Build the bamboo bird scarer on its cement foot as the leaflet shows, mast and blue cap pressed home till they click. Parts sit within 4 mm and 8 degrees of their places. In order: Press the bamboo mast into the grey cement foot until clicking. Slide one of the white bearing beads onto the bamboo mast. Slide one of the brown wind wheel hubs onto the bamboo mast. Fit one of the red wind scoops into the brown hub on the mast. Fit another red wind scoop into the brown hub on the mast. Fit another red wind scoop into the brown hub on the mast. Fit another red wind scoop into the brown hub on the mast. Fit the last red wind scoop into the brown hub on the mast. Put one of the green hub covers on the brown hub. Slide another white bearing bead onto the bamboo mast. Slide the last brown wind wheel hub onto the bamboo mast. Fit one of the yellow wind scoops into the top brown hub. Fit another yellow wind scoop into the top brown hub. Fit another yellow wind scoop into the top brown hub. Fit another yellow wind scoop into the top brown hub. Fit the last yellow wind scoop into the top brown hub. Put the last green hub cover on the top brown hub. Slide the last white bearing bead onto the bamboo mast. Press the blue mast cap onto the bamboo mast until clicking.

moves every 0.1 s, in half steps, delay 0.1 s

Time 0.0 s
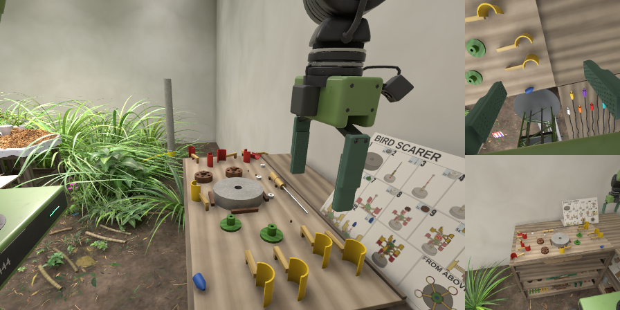C518 R533535325500600500522500402104e441402339

hold
B496500500
B484500500
B469500500
B456500500
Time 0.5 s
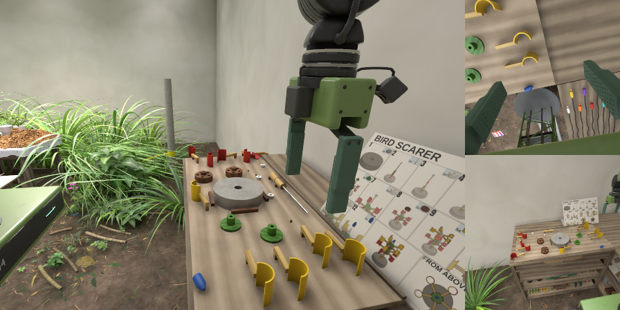C518 R527535324500600500522500402104e435402337

B448501499
B446501499
B451500500
B460500500
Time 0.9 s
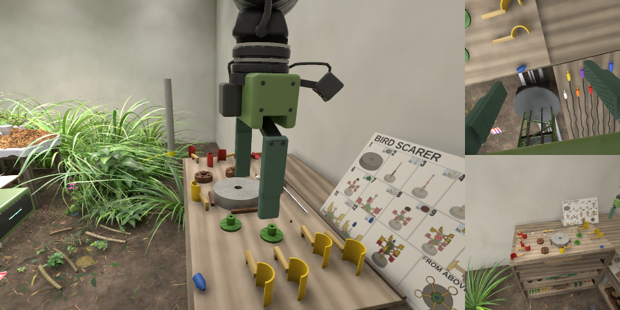C518 R505534319500600500521500402104e413402332

B473500500
B488500500
hold
hold
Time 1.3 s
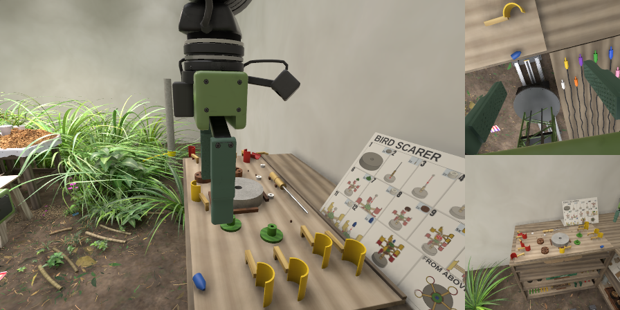C518 R498535318500600500521500402104e406402331

hold
hold
hold
R506492518503494501500
R513488539504488500500
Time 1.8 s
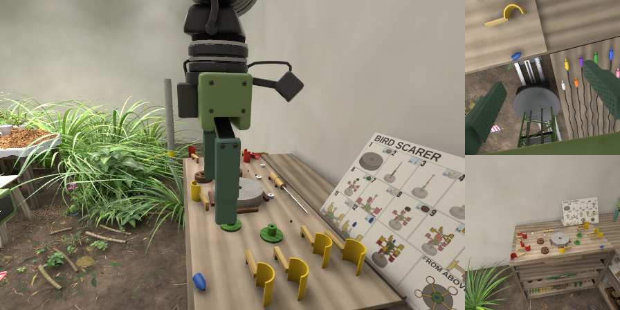C518 R498535318500600500521500402104e407402331

R525500571507478500500
R534518598513470502500
R543532616514464501500
R542538619516462500500
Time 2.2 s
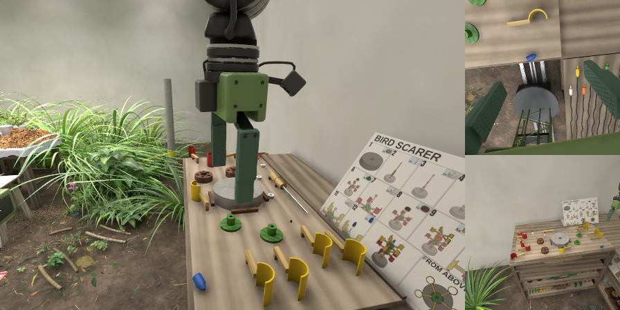C518 R504536335498600507539507408104e413405338

R540540620516462500500
R542544619517464497500
R542546619516464495500
R544544618516464495500
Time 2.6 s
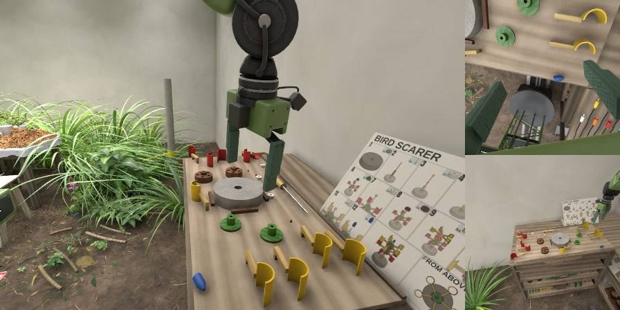C518 R513544360496598517563516424104e425413348

R542546619518464494500
R542546619518464494500
R541548617518464492500
R543550616518464492460
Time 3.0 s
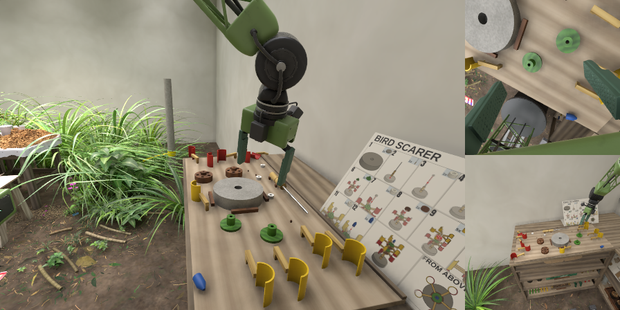C518 R522554386493596527581521446104e437424358

R543546616517466490460
R542548619517466490460
R541548617519466489460
R543548616519468489463
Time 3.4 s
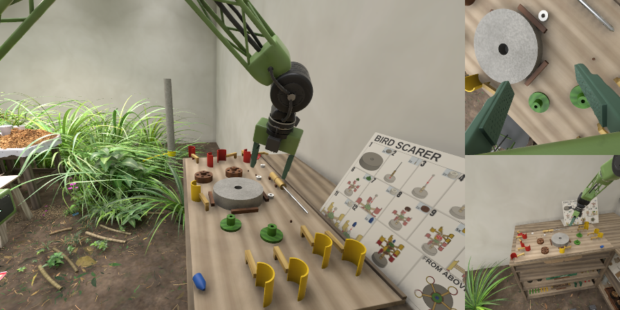C518 R531564411491592537594520471067e448436370

R543548616518468487500
R541550617519468484500
R540550616519468484500
R541550613519470484500
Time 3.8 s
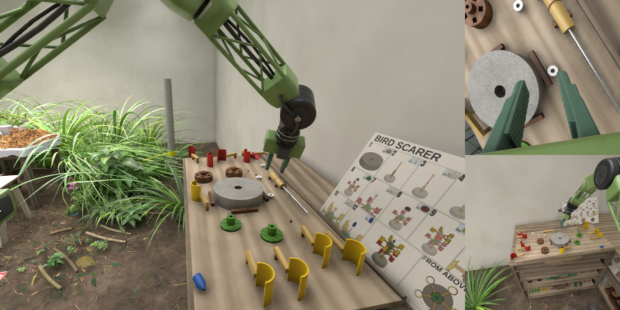C518 R538573433490589545599515494037e456448380

R540552611519472484500
R535550600517474485500
R525542574513482490500
R515532545508490493500
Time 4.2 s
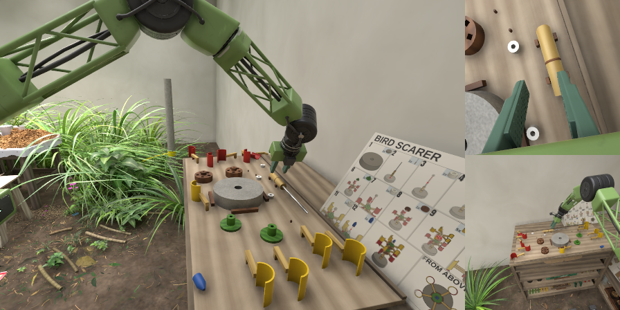C518 R547585458488583554598503518037e465468393

R507516519
hold
hold
hold
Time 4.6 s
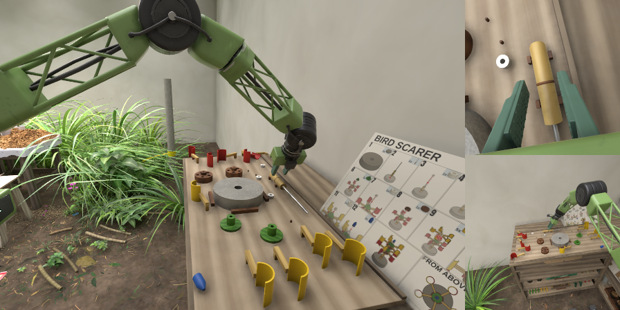C518 R548588462488582556598500521037e466470394

hold
R500500500
R500512504
R499530510
R498544513
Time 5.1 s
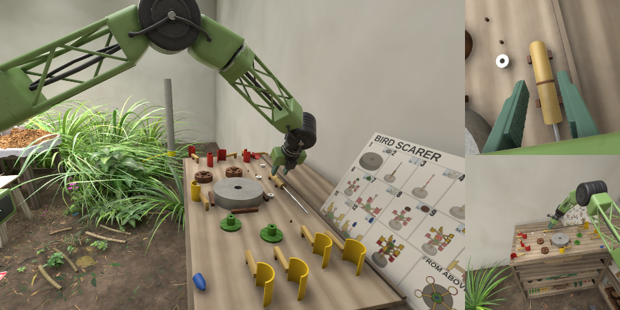C518 R548590463488582556598500521037e467472395

R498544513
R498532508
R498514504
hold
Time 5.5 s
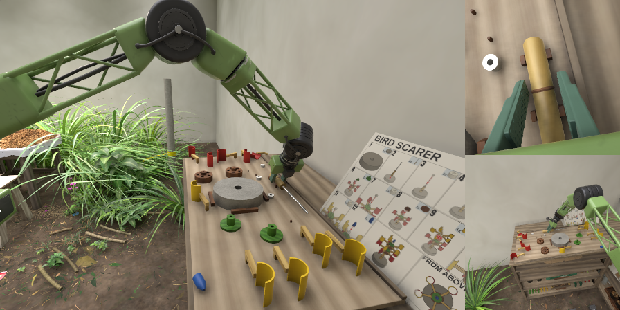C518 R548597465488582556598500521037e468476397

hold
R500502500500500500463
hold
hold
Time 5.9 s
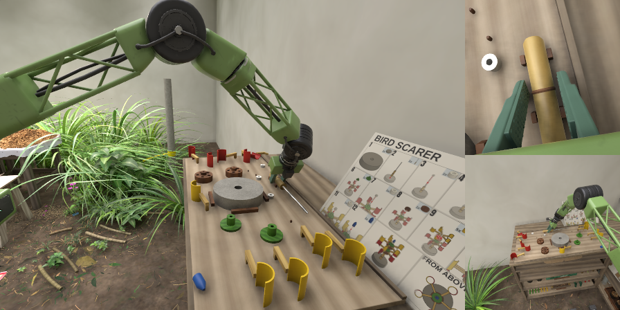C518 R547598465488582556598500521028e468476397

hold
hold
hold
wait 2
R500478500
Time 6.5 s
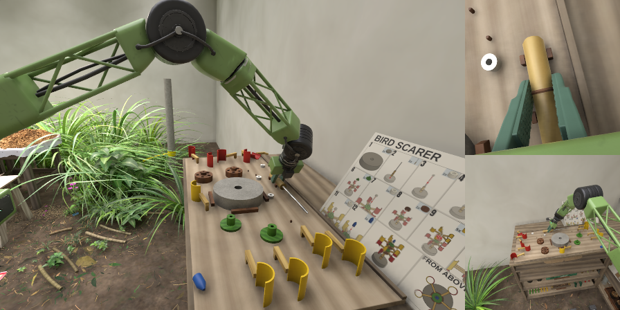C518 R547598465488582556598500521025e468476397

R496454498499502503500
R477430481496512516500
R457426462490526531500
R445442453482536545500
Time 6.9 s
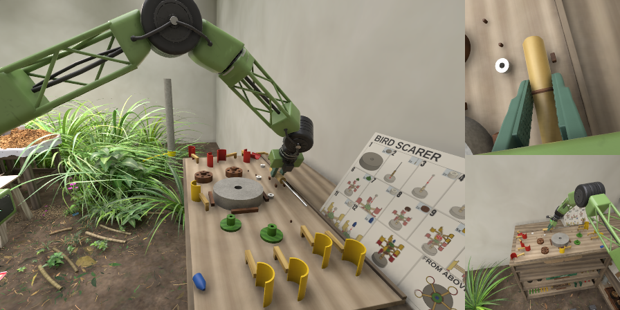C518 R544587462485582555599508514025e464467394

R441464454477544555500
R444480459474546559500
R446480460473546560500
R453482463467546559500
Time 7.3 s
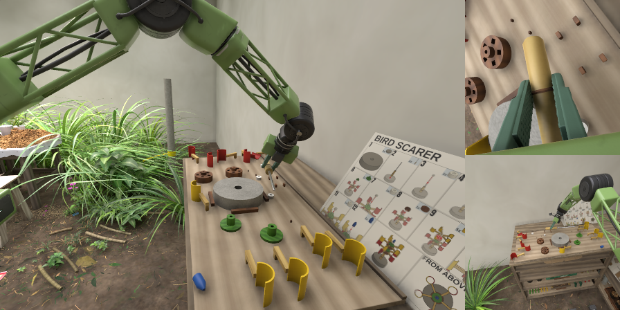C518 R532579453470582549587545479025e462461391

R457484465464546558500
R455482466461546555500
R455484466458546555500
R455482466455546554500
